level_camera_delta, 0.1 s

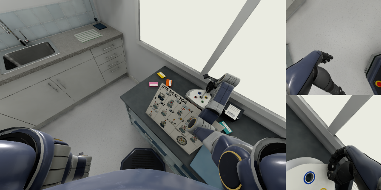R 499 589 457, 0 100 -1, 51 0 86, 25, tips 15 27 124, 25 66 125, 6 68 125, -10 42 56, -22 42 51. L -467 975 -58, 43 81 -40, 71 -57 -41, 96, tips 15 12 123, 21 -106 124, 4 -106 125, -13 -107 122, -28 -104 102. Base. Camera 1570, 0 82 57, 100 0 0

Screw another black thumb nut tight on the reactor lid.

R501500501501447501499t500499500i500500500m500500500r500499501l501499500 L500500500 B500500500
